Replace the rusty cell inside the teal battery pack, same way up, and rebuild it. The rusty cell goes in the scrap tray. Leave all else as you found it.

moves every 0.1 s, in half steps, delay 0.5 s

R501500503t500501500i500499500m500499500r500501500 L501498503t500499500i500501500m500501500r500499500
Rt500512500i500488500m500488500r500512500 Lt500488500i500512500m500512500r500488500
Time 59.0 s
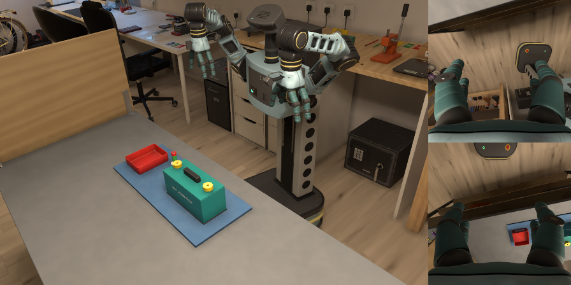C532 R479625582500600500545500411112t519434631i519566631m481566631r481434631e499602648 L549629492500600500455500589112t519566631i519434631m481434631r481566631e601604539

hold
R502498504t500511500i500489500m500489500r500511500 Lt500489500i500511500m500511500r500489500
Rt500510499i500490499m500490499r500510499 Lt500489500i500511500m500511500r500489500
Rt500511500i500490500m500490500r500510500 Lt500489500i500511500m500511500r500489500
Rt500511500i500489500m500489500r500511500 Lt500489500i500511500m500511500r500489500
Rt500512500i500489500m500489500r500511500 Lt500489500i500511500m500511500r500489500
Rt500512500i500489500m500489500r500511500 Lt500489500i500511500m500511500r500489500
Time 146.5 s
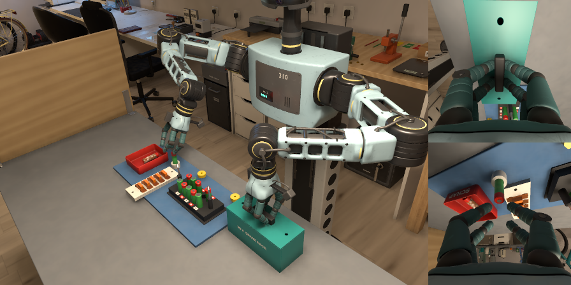C532 R448665505453587483534500406023t518481631i519520631m481520631r481481631e450596584 L520663415500600500423500436009t519512630i519487630m481487630r481512631e597609410

hold
Rt501504500i500495500m500495500r500505500 Lt500484493i500527484m500529482r500471482
Lt500501500i500501500m500501500r500501500
Rt500504500i500495500m500495500r500506500 Lt500502500i500498500m500498500r500502500
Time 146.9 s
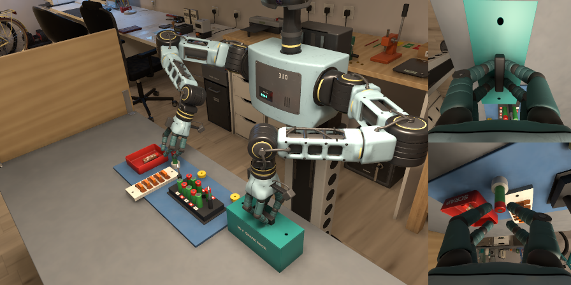C532 R448669505453587483534500406023t518481631i519520631m481520631r481481631e449598583 L520663415500600500423500436009t519512630i519487630m481487630r481512631e597609410

Rt500504500i500496500m500496500 L502498501t500504500i500496500m500496500r500504500
Rt500510496i500483493m500484493r500517493 L502480501t500510500i500490500m500490500r500511500
Rt500521490i500467481m500469482r500531481 L502452501t500513500i500487500m500487500r500514500
Rt500525486i500462474m500466476r500534475 L499420504502494504500t500509500i500491500m500491500r500510500
R502494501t500521489i500466479m500476484r500524484 L496400509504484508500r500504500
R502474501i500467480m500477486r500523485 L487398520511458519500i500499500m500499500
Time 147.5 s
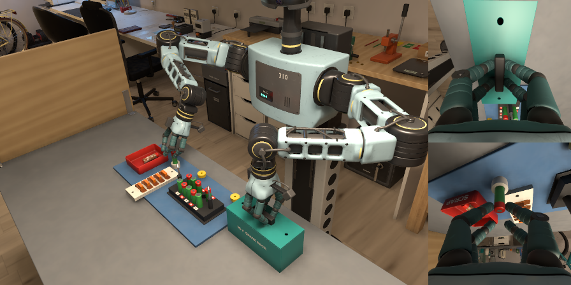C532 R448669505453587483534500406016t519484631i519516631m481516631r481485631e449598583 L520663415500600500423500436013t519514631i519486631m481485631r481514631e597609410

R502448501t500519491i500468482m500478487r500522487 L478406529520434531500t500499500
R502420501m500479487r500521487 L471422539533414537500
R502396501i500469482m500479487e514462522 L469434542544406539500
R504378498497500498500t500518492i500470483m500480488r500520488e518458520 L468442544552404538500
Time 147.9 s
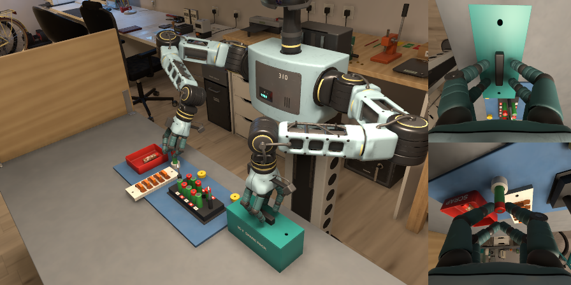C532 R448669505453587483534500406011t519487630i519514631m481506627r481496627e449598583 L520657415500600500423500436035t519526631i519475631m481475631r481526631e597608410

R507368493490502493500t500517492i500470484m500481489r500519488e519460525 L466444542556406535500
R519372479473504482500i500471484e518476531 L466446542564410531500
R528382466455506470500t500517493m500482490r500518489e516494540 L465446544569414530500
R538402451438508456500e512514547 L465446544579418527500
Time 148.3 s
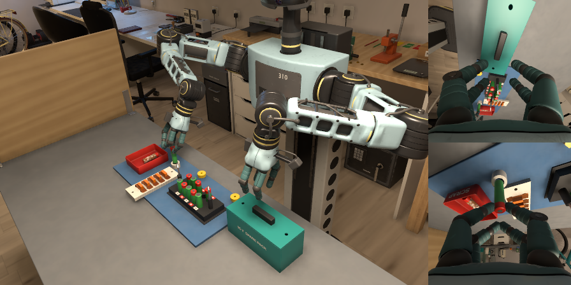C532 R448662505453587483534500406011t519487630i519514631m481505627r481495628e450596585 L517641419483598507448498415036t519526631i519474631m481474631r481526631e600605410

R544418443429508447500e511524548 L465446544584422526500
R546430439427508441500t500516493i500472485r500517490 L465446544589428522500
R547436438426506438500i500473486m500483490 L465448544593434519500
R548438436427504436500 L465448544599442518500
